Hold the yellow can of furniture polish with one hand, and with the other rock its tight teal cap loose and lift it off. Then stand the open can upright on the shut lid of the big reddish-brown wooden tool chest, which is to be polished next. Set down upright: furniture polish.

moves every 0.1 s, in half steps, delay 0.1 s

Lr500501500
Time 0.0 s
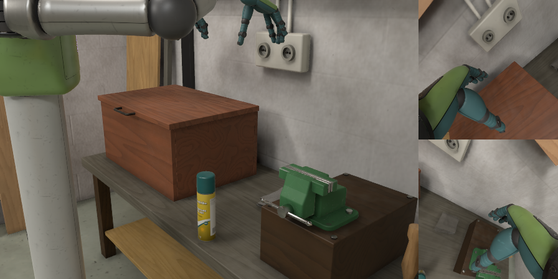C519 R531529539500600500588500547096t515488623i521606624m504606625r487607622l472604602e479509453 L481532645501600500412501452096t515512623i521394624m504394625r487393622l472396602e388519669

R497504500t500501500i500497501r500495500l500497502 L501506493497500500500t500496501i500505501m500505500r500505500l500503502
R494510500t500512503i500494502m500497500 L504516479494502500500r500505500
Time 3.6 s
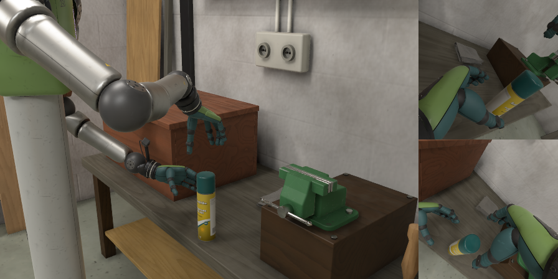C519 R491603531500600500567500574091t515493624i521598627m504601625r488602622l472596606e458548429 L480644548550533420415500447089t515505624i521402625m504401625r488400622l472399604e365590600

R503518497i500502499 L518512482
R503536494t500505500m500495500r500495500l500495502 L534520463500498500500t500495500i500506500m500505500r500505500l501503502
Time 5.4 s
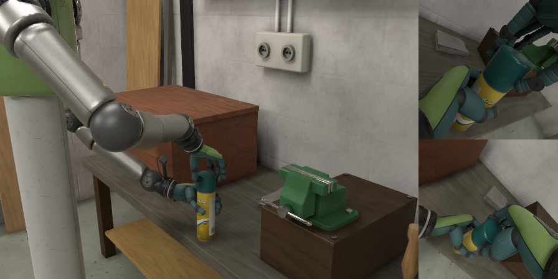C519 R491630530500600500568500573050t516521624i520587628m503585626r488586622l472588609e452559433 L497651526551533420416500446038t515484624i521432625m504430625r488423622l472423609e385594579

Ri500488499m501477495r500497500l500497500 Lm500505500
Lm500502500
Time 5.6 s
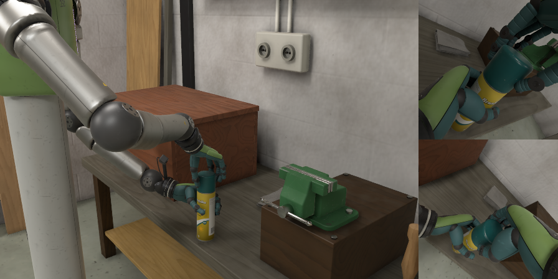C519 R491630530500600499568501573049t517521624i521586628m503584626r488585622l473586610e452559433 L497651526551532420416500446038t515484624i521430625m504432626r488423622l473422609e385594579

Rm502477494 Lt501482497i500510498m500504498r500502500l500501500
Lt502470493i500516496m500507497r500504499
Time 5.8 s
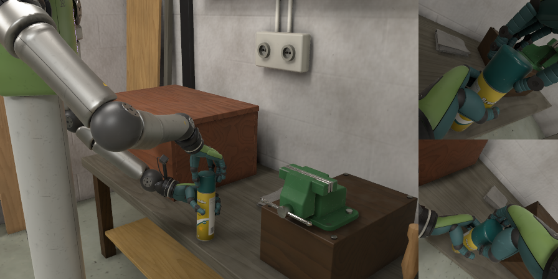C519 R491630530500600499568501573049t517522624i521586627m503585626r488584622l473585609e452559433 L497651526551532420416500446033t515480624i521432625m504433625r488423622l473422609e385594579

Lt502471492i500516496m500507497r500504499l500502500
Li499516496m500509497r500504499l500504500
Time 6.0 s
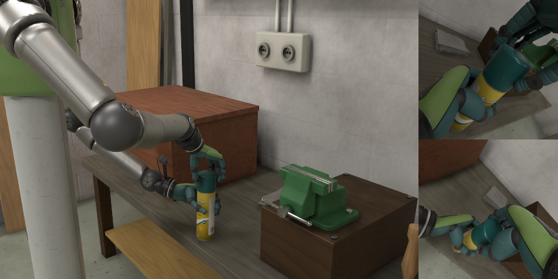C519 R492630530500600500568500573049t517522624i521586627m504585626r488583622l472585609e452559433 L497651526551532420416500446026t516475623i521434624m504434625r488425621l473421609e385594579

Rt499535487 Lt502476493m500509497l500505500
Lt502474492i499517495m500509497r500504500
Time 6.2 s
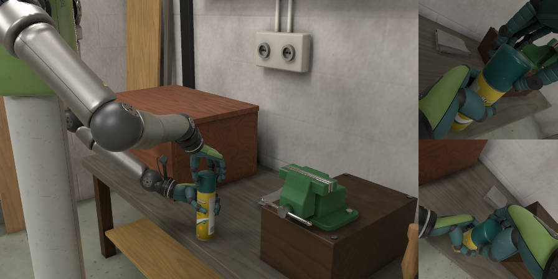C519 R492630530500600500568500573049t517522624i521586627m504585626r488583622l472585609e452559433 L497651526551532420416500446025t516475623i521434624m504435625r487426621l472422609e385594579

R503500503494500506500 Lt503469489i499520493m500510496r500504500l500505500
R506502506486500514500 Lt503465487i499521493r500505499l501506500
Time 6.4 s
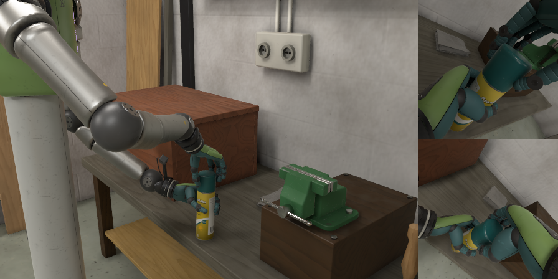C519 R492630530498600498568503573049t517522624i521587627m504585626r488583622l472585609e453558434 L497651526551532420416500446024t516474622i520435624m504436625r487427621l472423609e385594579

R504502504487500510500 Lm501510496r500505499
R499502499499500501500
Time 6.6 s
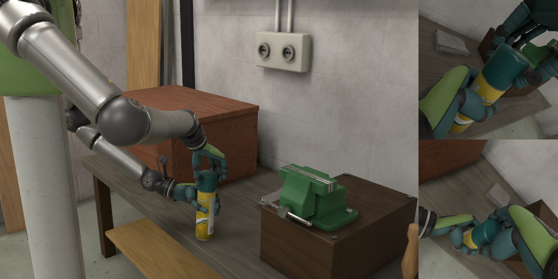C519 R492630531494600493568509573049t516522624i521586627m504585625r488583622l472585609e456557437 L497650526551532420416499446023t517474622i520435624m504436624r487428621l472424609e385594579

R494502494511500492500 Ll502505500
R493502490520500483500
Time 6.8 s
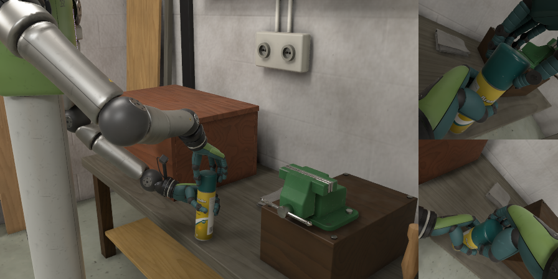C519 R492630530497600497568504573049t516522624i521586627m504585626r488583622l472585609e454558434 L496650526551532420416499446023t517474622i520435624m505437624r487428621l472424609e384594579

R492500492520498480500
R494498494516500484500 L500500500
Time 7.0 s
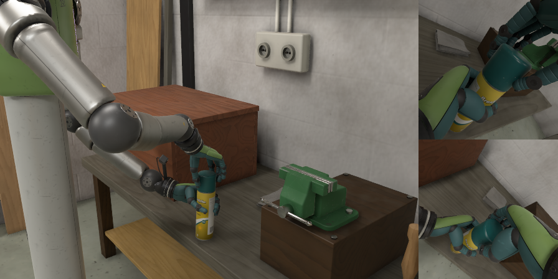C519 R491631529504600504568494573049t517522624i521587627m504586626r488583622l472585609e449560431 L497651526551533421416500446023t515474622i520436624m505437624r487428621l473422609e384594579

R500496500504500496500
R506496506490500510500t499534488i499487500m501475493
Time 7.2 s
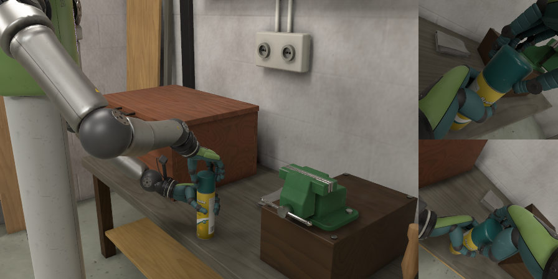C519 R491630529504600505568494573049t516522624i521587627m504586626r488583622l472585609e448561430 L497650526551533421416501446023t515474622i520436624m505437624r487428621l473422609e384594579

R510498510480500517500
R508498508479500518500e548470540
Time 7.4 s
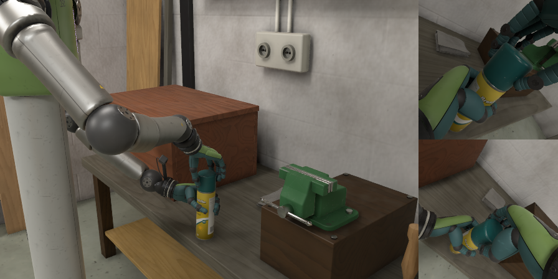C519 R492630530499600498568502573049t516522624i521587627m503586626r488583622l472585609e453559434 L497650526551532420416500446023t515474622i520436624m505437624r487428621l473423609e384594579

R504496504487500513500
R501494499499498501500 Lr501505499l501505500
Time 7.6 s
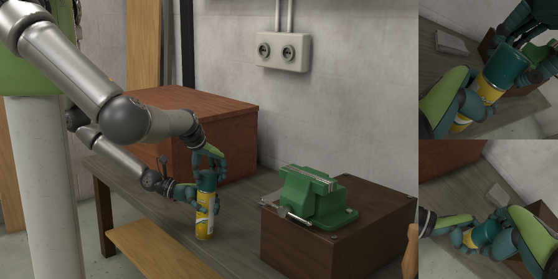C519 R492629530493600493568510573049t515522624i521587627m503586626r488583622l472585609e457556437 L497650526551532420416500446023t516474622i520436624m505437624r487429621l473423609e384594579

R496496496511500489500
R492494492521500482500
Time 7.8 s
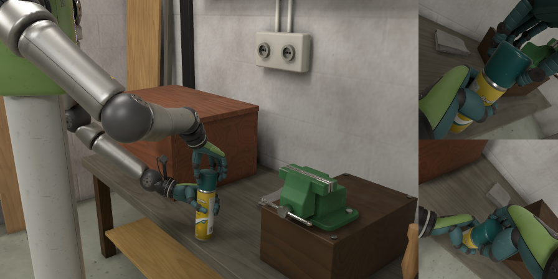C519 R492629530497600497568504573049t515522624i521587627m503586626r488583622l472585609e455556434 L496650526551532420416500446023t516474622i520436624m505437624r488429621l472423609e384594579

R490492490521500482500
R494492494516500487500 Lt501467488
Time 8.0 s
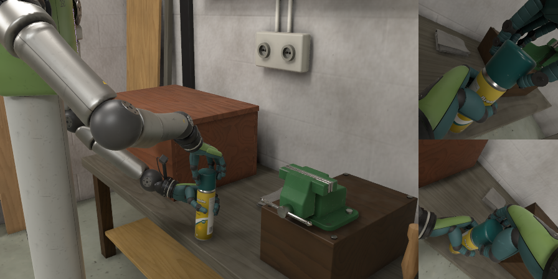C519 R491628529506600506568492573049t515522624i521587627m503586626r488583622l472585609e450559430 L496650526551532420416500446023t516474622i520436624m505437624r488429621l472423609e384594579

R500492500503500497500
R506492506487500510500
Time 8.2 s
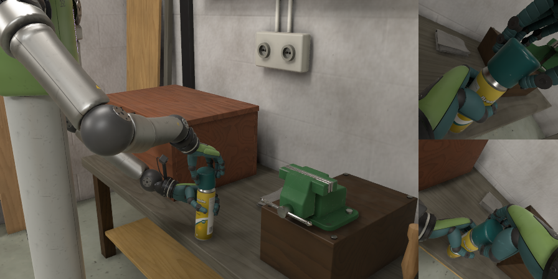C519 R491627529506600507568491573049t515522624i521587627m503586626r488583622l472585609e449559429 L496650526551532420416500446023t516474622i520436624m505438624r488429621l472423609e384594579

R507492507484500513500
R503496503493500507500
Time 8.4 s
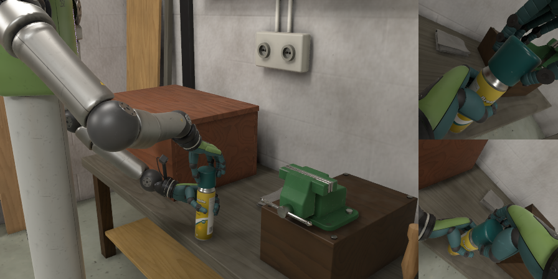C519 R492626530501600500568499573049t515522624i521587627m503586626r488583622l472585609e453557432 L496650526551532420416500446023t516474622i520436624m505438624r488429621l472423609e384594579

hold
R500500500
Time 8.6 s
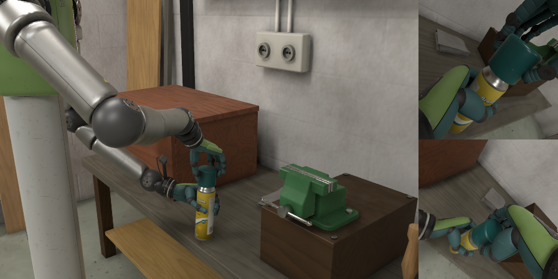C519 R491626530500600500568500573049t515522624i521587627m503586626r488583622l472585609e453556432 L496650526551532420416500446023t516474622i520436624m505438624r488429621l472423609e384594579

hold
R500494500
R500488500
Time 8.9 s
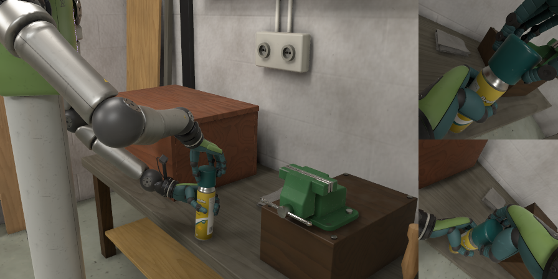C519 R491626530500600500568500573049t515522624i521587627m503586626r488583622l472585609e453556432 L496650526551532420416500446023t516474622i520436624m505438624r488429621l472423609e384594579

R501478499
R503468497
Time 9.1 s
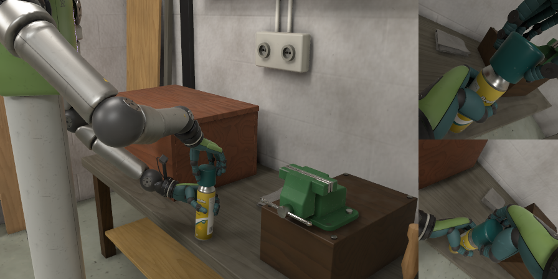C519 R492623530500600500568500573049t515522624i521587627m503586626r488583622l472585609e454555431 L496650526551532420416500446023t516474622i520436624m505438624r488429621l472423609e384594579

R507462490 L496494507
R514456483 L487484518
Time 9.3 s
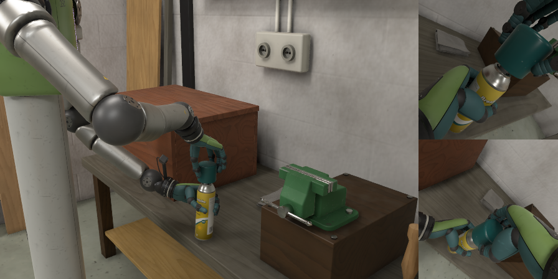C519 R492619529500600500568500573049t515522624i521587627m503586626r488583622l472585609e454553430 L496650526551533420416499446023t515474622i519436624m505438624r488429621l472423609e384594580

R523474475 L479462532
R530508470e503480486 L472442545
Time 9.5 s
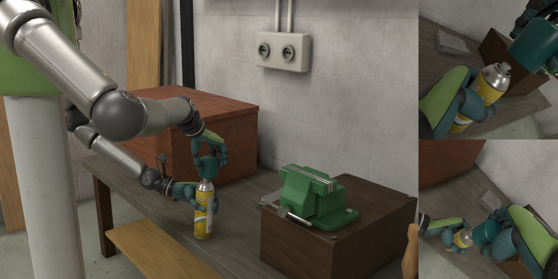C519 R494616527500600500568499573049t515522624i521587627m503586626r488583622l472585609e455551427 L495648529551533420416499446023t515474622i519436624m505438624r488429621l472423609e379594583

R531538475 L473422552
R524556484 L483410551i501519494m499507497r500505499l503505500
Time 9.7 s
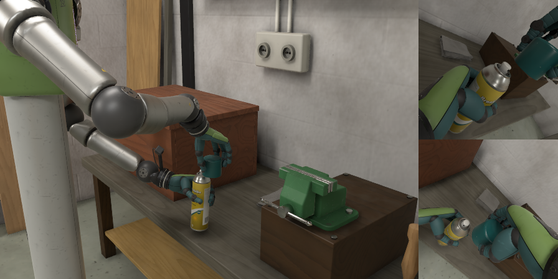C519 R497618524500600500568500573049t515522624i521587627m503586626r488583622l472585609e455550427 L491641534551533420416499446023t515474622i519436624m505438624r488429621l472423609e371593587

R516564493 L493400544
R511564497 L503398537
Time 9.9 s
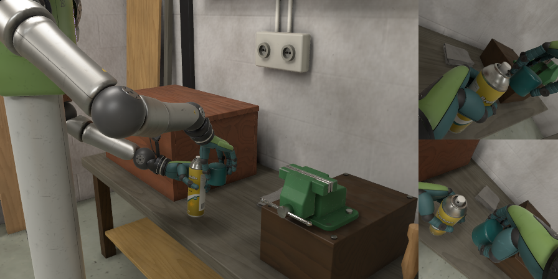C519 R500625522500600500568500573049t515522624i521587627m503586626r488583622l472585609e454552428 L490631540551533420416499446023t515474622i521436624m504437624r488429621l473423609e366592591

R508564500 L510394530
R506566500 L513394527t502467489i499518495r500506498l501505500
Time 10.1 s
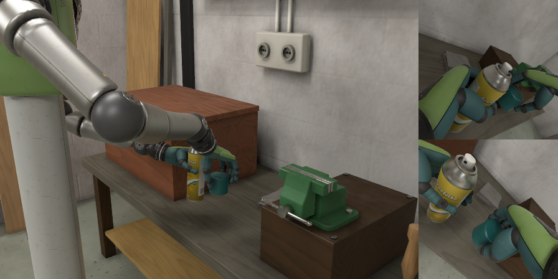C519 R501632522500600500568500573049t515522624i521587627m503586626r488583622l472585609e454555431 L490620544551533420416499446023t515474622i521436623m504437624r487429621l474422609e364591592

R507564501 L516394527e504498516
R506566500t500534488i498488500m503474493 L517394528
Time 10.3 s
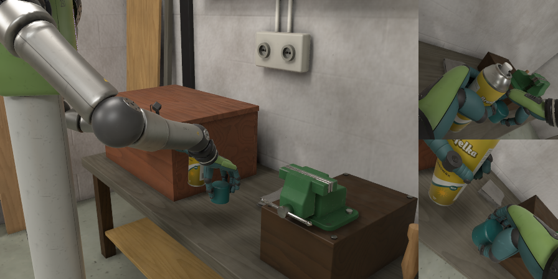C519 R501639522500600500568500573049t515522624i521587627m503586626r488583622l472585609e453558433 L491608546551533420416499446023t514474622i521435624m503437624r487429621l473422609e364591594

R504566501 L514396534501498499500
R503564500 L506402540501496499500e513500521
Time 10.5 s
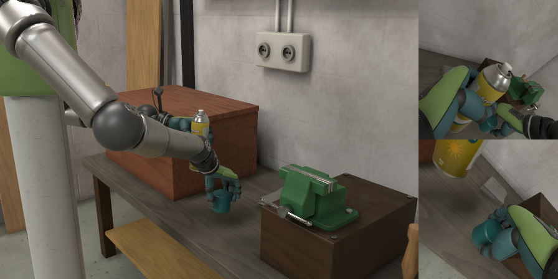C519 R502649522500600500568500573049t514522624i521586627m505586626r488583622l472585609e452561437 L494594551552533421416500445023t514474622i520435624m503437624r487429621l473422609e365591595

R501564501 L499404549501492499500e508496531
R503562503 L493412558500488500500e501496524
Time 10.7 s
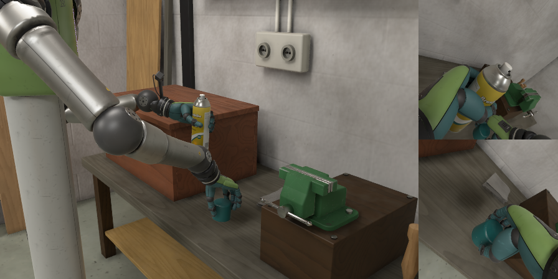C519 R502654522500600500568500573049t514522624i521586627m505586626r488583622l472585609e451564440 L494586555553533422417500444023t514474622i520435624m503437624r487429621l473422609e366591598

R503558500 L487418569499486499500
R500548500 L484432578500486497500
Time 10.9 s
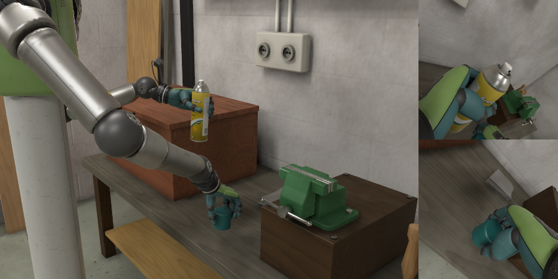C519 R503661522500600500568500573049t514522624i521586627m505586626r488583622l472585609e451567444 L493576562557533425420500440023t514474622i520435624m503437624r487429621l473422609e366590600

R500536500499498499500 L483442588501484499500t503468489i500520494m501507497l500505500
R500526500 L484454592501484499500
